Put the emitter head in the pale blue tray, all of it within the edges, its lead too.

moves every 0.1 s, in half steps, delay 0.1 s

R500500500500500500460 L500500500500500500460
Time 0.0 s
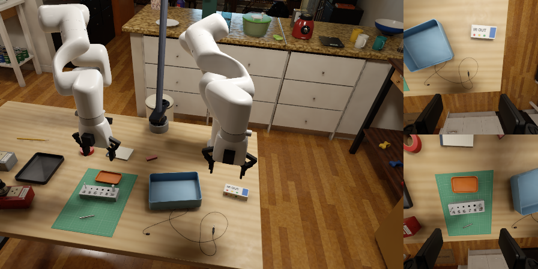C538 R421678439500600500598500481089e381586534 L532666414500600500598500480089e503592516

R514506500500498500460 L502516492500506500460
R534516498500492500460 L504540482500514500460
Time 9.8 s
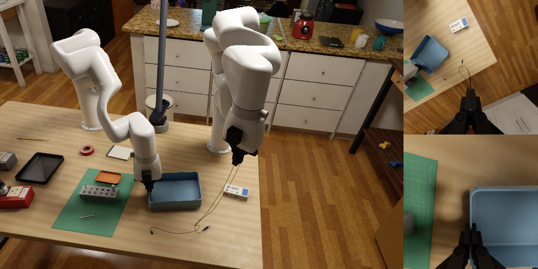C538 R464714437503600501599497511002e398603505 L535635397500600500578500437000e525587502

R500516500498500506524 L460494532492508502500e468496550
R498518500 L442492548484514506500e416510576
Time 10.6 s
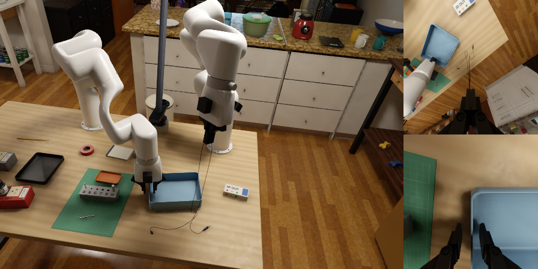C538 R463715437500600500599500511030e399604505 L513631416488596475563488423000e501595534

R492412502 L428490564472522510500e482562600
R472404502 L438488556480516508500e492552578
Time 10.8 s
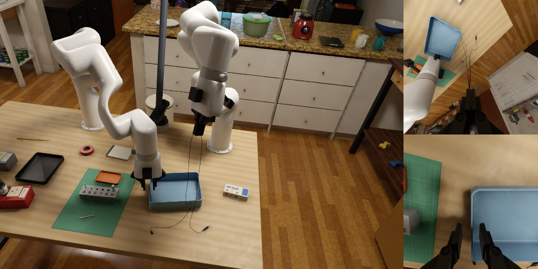C538 R463709437500600500599500511030e398602507 L505630423481592465556481420000e499601546

R448406504 L448482546486512506500e500538556
R422420504 L468454528e504512520
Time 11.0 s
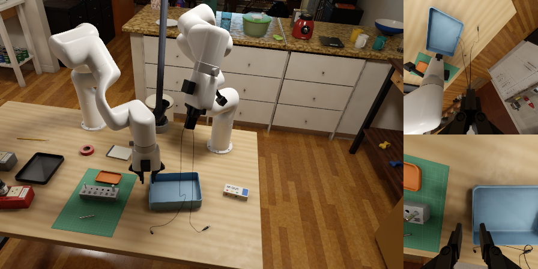C538 R462699437500600499599500511030e395598511 L499629429476588459552476418000e498607554

R408432506 L488426510e510486490
R402442508 L498418500e512472476
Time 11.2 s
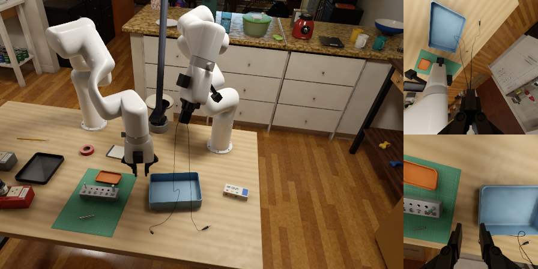C538 R455691437500600499599500511030e391594516 L495625432474587457550474417000e498609558

R408444508 L502432500502500502500e512474476
R424452506 L500448500
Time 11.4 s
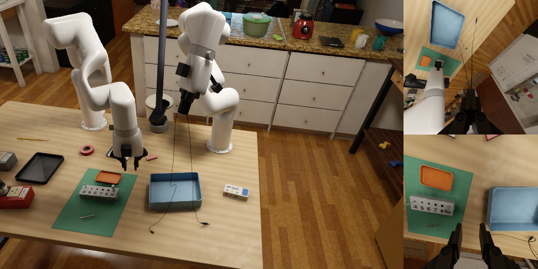C538 R447687438500600499599500511030e387590522 L495619433474586457550474417000e499607556

R440466504 L502454498
R466482504 L498452498
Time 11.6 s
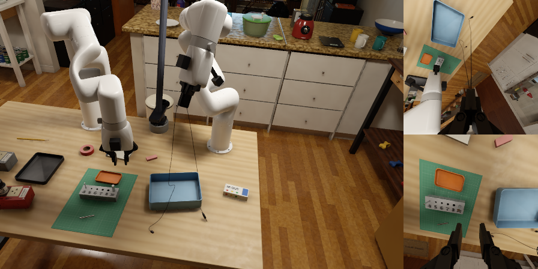C538 R439681439500600499599500512030e384588527 L495612433473586457550475417000e500605554

R486492500 L500440500
L500430500
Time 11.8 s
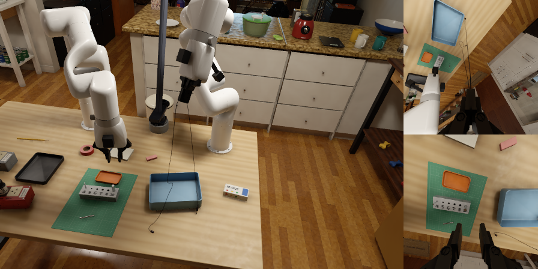C538 R433678439500600500599500511030e383587530 L495607432473586458550475417000e501603552

L500426500
L500432500
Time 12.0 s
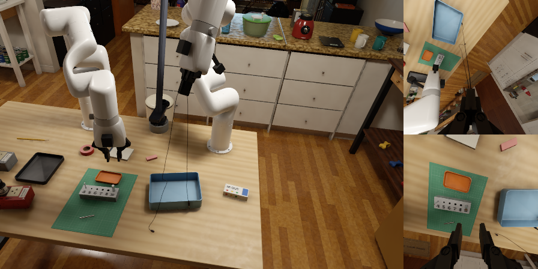C538 R433678439500600500599500511030e383587530 L495602433473586458550475417000e502601550

L502444500
L500456498
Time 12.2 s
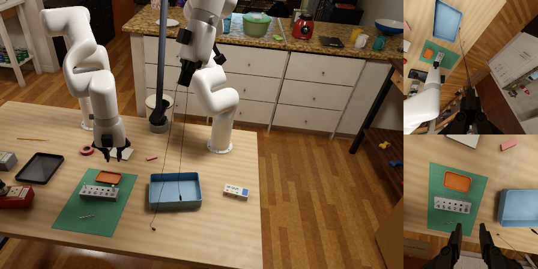C538 R433678439500600500599500511030e383587530 L495593433473586457550475417000e505598547

L500462498
L498466500e506488480
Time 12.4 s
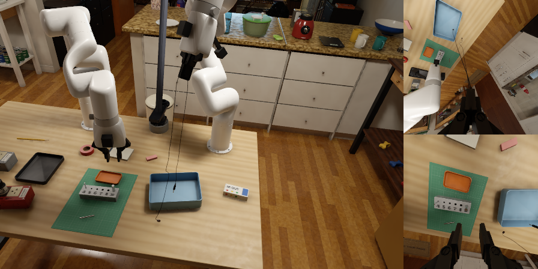C538 R433678439500600500599500511030e383587529 L495588433473587458550475417000e506596545

L500466500
L498456500
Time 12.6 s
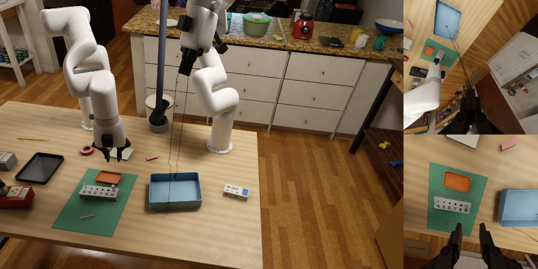C538 R433678439500600500599500511030e383587529 L495585432473587458551475417000e507595543

L502444498
L500422500
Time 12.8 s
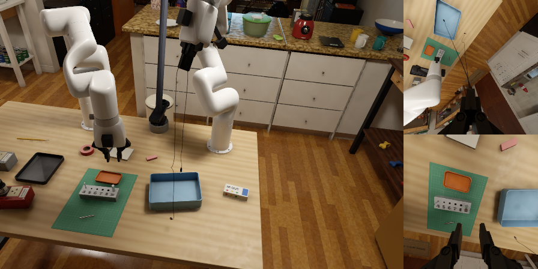C538 R433678439500600500599500511030e383587529 L495581432473587458550475417000e508594541

L498408500
L498414502
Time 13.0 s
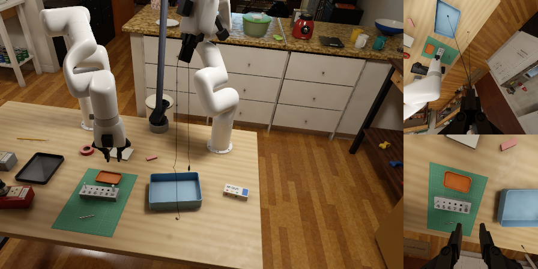C538 R433678439500600500599500511030e383587529 L495574432473586458550475417000e511591536

L496436504
L496492506
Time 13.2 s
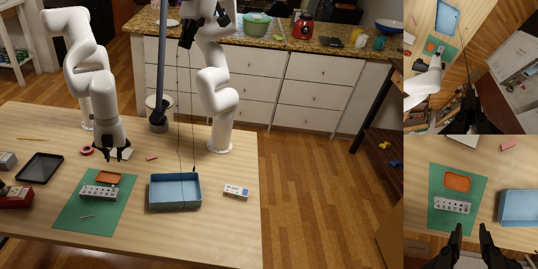C538 R433678439500600500599500511030e383587529 L494567433473586458550475417000e516588530

L494546508
L486588518e438538580
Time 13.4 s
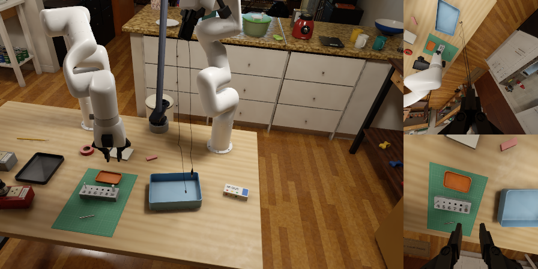C538 R433678439500600500599500511030e383587529 L494562433473587458551475417000e518587527

L480602530
L474608538
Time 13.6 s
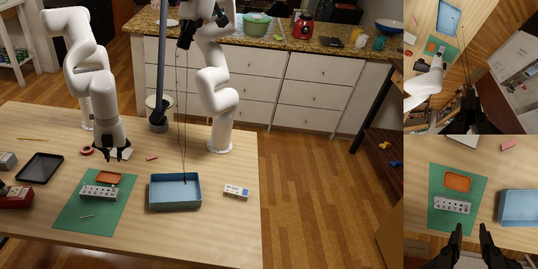C538 R433678439500600500599500511030e383587529 L493570434473587458550476417000e513590535

L476610536
L486610524
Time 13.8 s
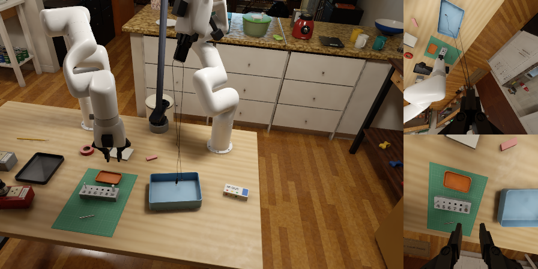C538 R433678439500600500599500511030e383587529 L490581438473587458550475417000e506596544

L494608512e466554556
L500602502
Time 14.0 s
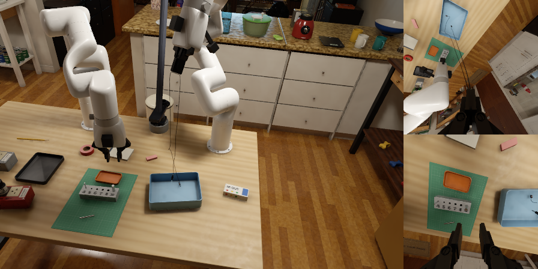C538 R433678439500600500599500511030e383587529 L489592441473586458550475417000e503601551

L500588500
L500556500
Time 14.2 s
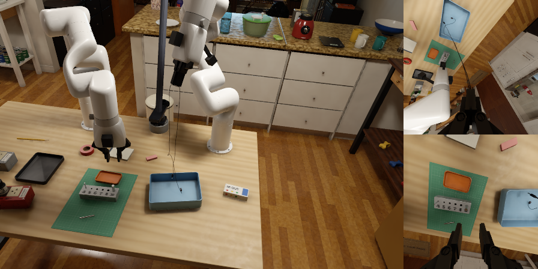C538 R433678439500600500599500511030e383587529 L489599441473586458550475417000e500606556

hold
L500502500
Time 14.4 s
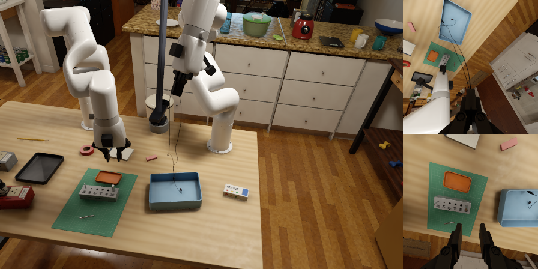C538 R433678439500600500599500511030e383587530 L489609441473587458550475417000e499609558

hold
hold
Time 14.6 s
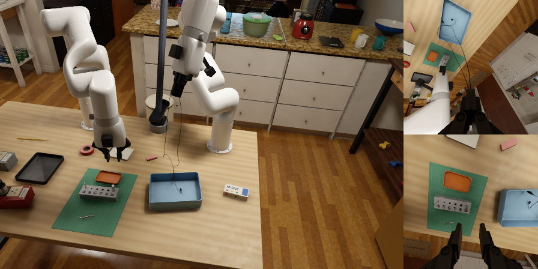C538 R433678439500600500599500511030e383587530 L489609441473586458550475417000e499609558

hold
hold
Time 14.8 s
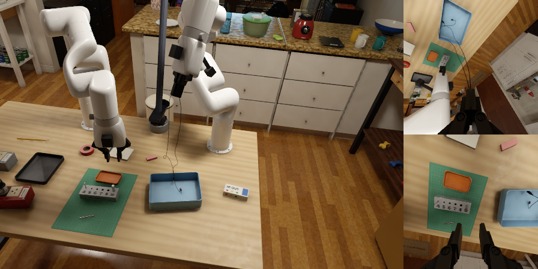C538 R433678439500600500599500511030e383587530 L489609441473587458550475417000e499609558

hold
hold
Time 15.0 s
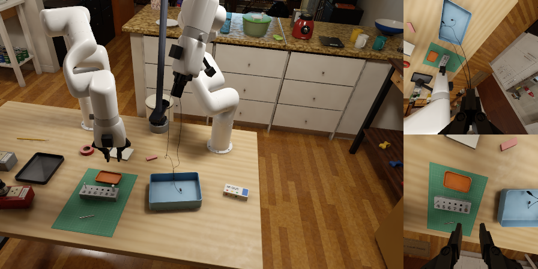C538 R433678439500600500599500511030e383587529 L489609441473587458550475417000e499609558

hold
hold
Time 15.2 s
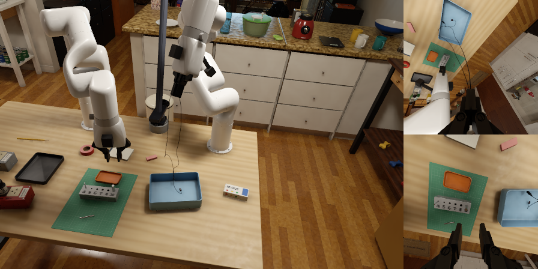C538 R433678439500600500599500511030e383587529 L489609441473587458550475417000e499609558

hold
hold
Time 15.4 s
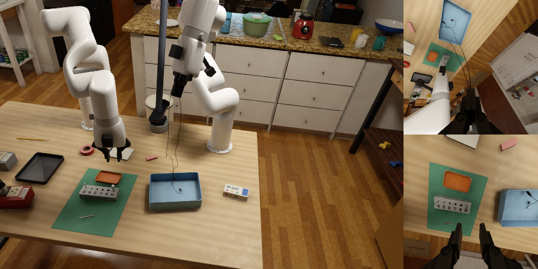C538 R433678439500600500599500511030e383587529 L489609441473587458550475417000e499609558

hold
hold
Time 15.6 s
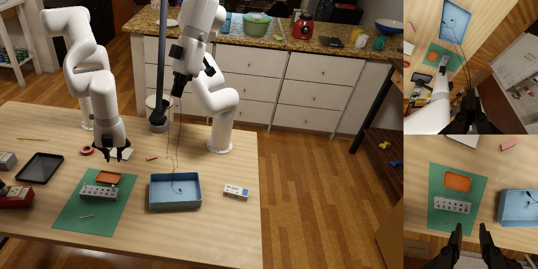C538 R433678439500600500599500511030e383587529 L489609441473587458550475417000e499609558

hold
hold
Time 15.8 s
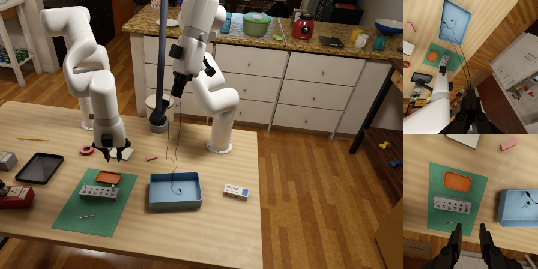C538 R433678439500600500599500511030e383587529 L489609441473587458550475417000e499609558

hold
hold
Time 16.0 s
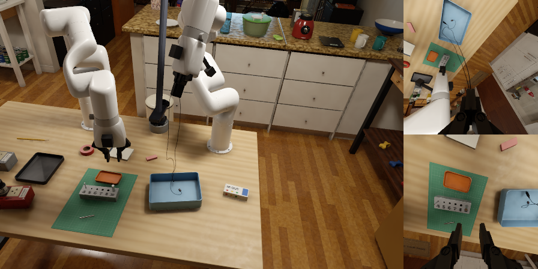C538 R433678439500600500599500511030e383587529 L489609441473587458550475417000e499609558

hold
hold
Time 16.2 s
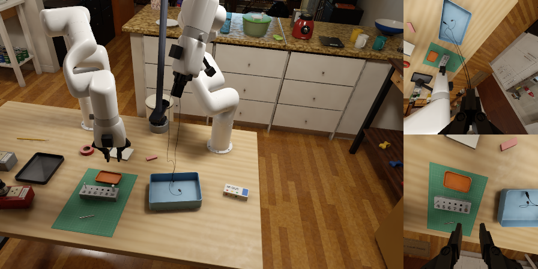C538 R433678439500600500599500511030e383587529 L489609441473587458550475417000e499609558

L500522500504500498500
L500544500508500494500
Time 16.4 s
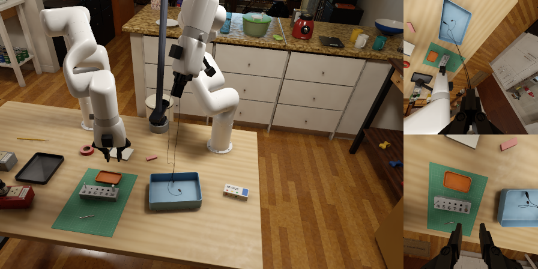C538 R433678439500600500599500511030e383587529 L489609441473587458550475417000e499609558

L498564500510500492500
L498566500510500492500
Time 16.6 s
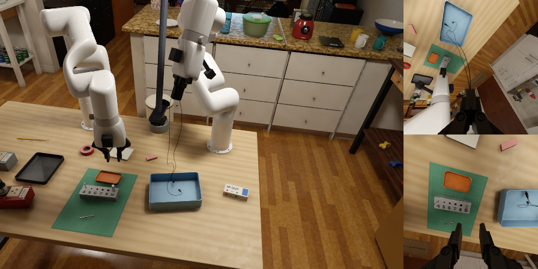C538 R433678439500600500599500511030e383587529 L489611441474587459550476417000e499609559

L498572498512500492500e488510500
L498574498512500492500e488508496
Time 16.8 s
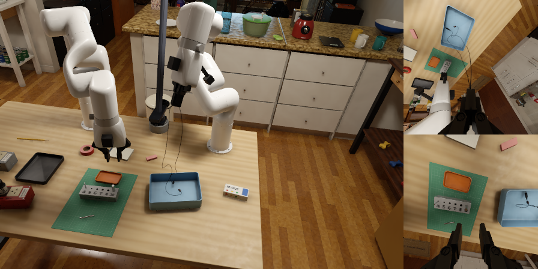C538 R433678439500600500599500511030e383587529 L489619441477590463549478416000e498610559

L498572498512500492500e488508496
L500572500512500494500e492504496
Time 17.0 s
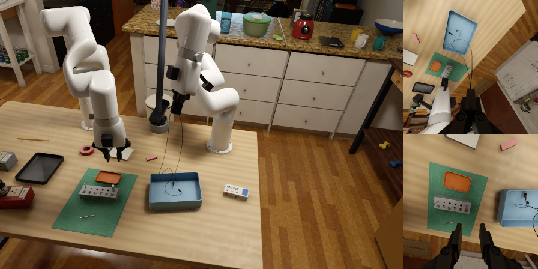C538 R433678439500600500599500511030e383587529 L488626441479592467549480415000e497611559

L500570500512500494500e492504496
L500572500512500492500
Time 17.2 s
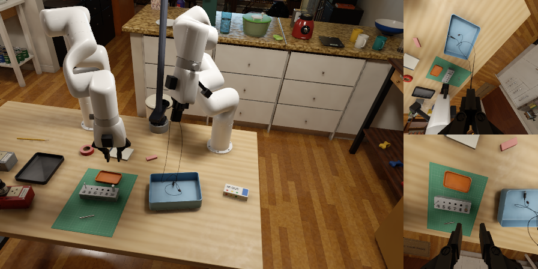C538 R433678439500600500599500511030e383587529 L488633441482594471548483414000e496612559

L500572498512500492500
L500572498512500492500
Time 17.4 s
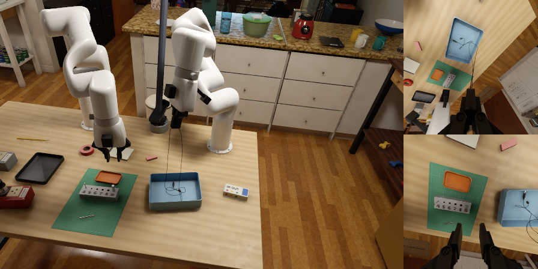C538 R433678439500600500599500511030e383587530 L488640441484595475548485413000e495612558

L498572500512500492500
L498572500512500492500
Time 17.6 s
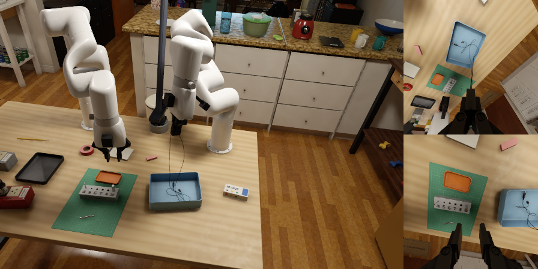C538 R433678439500600500599500511030e383587530 L488648440486597479547487413000e495612557

L500572498512500492500e488500484
L500572498512500492500e486498482
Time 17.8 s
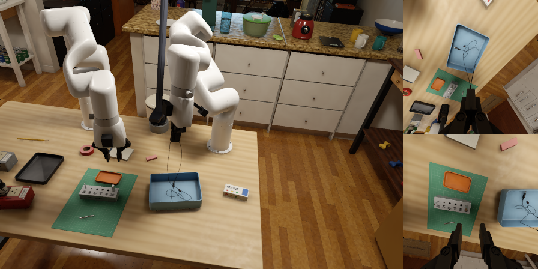C538 R433678439500600500599500511030e383587530 L488655440489598483547490412000e494611556

L498572498512500492500e488498482
L500572500512500494500e490494480
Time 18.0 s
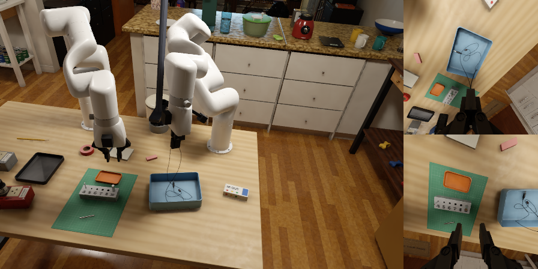C538 R433678439500600500599500511030e383587530 L488662440492599487547492412000e493611554

L500572500512500494500
L498572500510500494500
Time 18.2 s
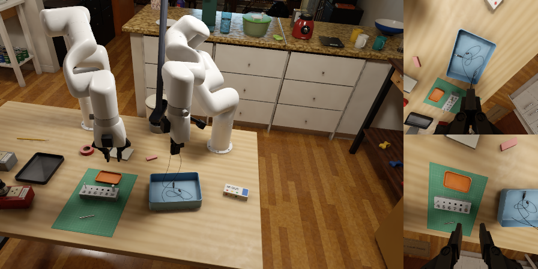C538 R433678439500600500599500511030e383587530 L488669440494599491547495412000e492610552

L498574498510500492500
L498572498510500492500
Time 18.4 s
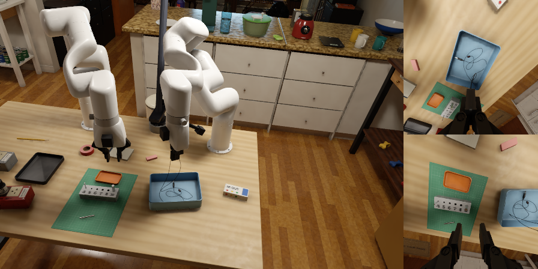C538 R433678439500600500599500511030e383587530 L488676440497600495547497412000e491610549

L500570498e486500476
L500572500e486506486
